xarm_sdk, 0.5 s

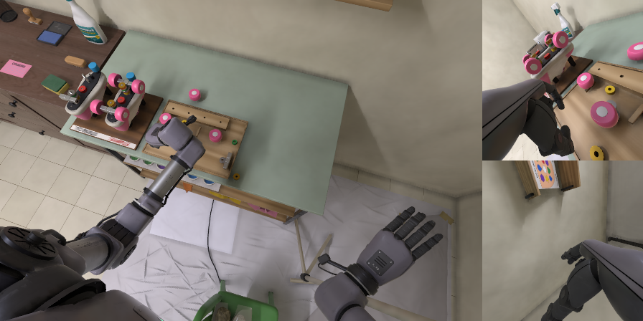R 444 -255 299, 75 -49 -44, 58 16 80, 96, tips 15 -12 123, 26 105 124, 5 106 125, -16 106 122, -40 102 103. L 378 456 88, 0 0 -100, 2 -100 0, 18, tips 16 -24 109, 23 -69 110, 5 -43 74, -11 -40 66, -27 -37 59. Base. Head 33 69. Camera 207 30 869, 30 20 -93, 54 -84 0
right.set_servo_cartesian([443.7, -255.3, 299.0, 118.9, 23.7, 69.3])
right.set_gripper_position(850)
right.move_thumb(15.0, -12.0, 123.1)
right.move_index(25.9, 105.4, 124.4)
right.move_middle(5.0, 106.2, 125.3)
right.move_ring(-16.1, 106.2, 121.7)
right.move_little(-39.7, 102.0, 103.2)
left.set_servo_cartesian([377.8, 455.8, 88.0, 179.9, 0.1, 1.4])
left.set_gripper_position(157)
left.move_thumb(15.6, -23.5, 108.8)
left.move_index(22.9, -69.1, 109.7)
left.move_middle(5.0, -43.4, 74.1)
left.move_ring(-11.3, -40.0, 66.0)
left.move_little(-27.0, -37.5, 59.0)
base.move(0.0, 0.0, 0.0)
head.move(32.9, 68.8)

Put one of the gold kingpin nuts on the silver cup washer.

right.set_servo_cartesian([443.8, -255.3, 298.9, 118.9, 23.6, 69.5])
right.move_ring(-16.1, 106.2, 121.8)
left.set_servo_cartesian([385.4, 406.0, 35.1, 179.7, 0.0, 0.1])
left.move_thumb(15.5, -23.2, 108.8)
left.move_index(23.2, -69.1, 109.7)
left.move_middle(5.0, -43.5, 73.7)
left.move_ring(-11.3, -40.0, 66.1)
left.move_little(-27.4, -37.7, 58.3)
head.move(32.8, 68.8)
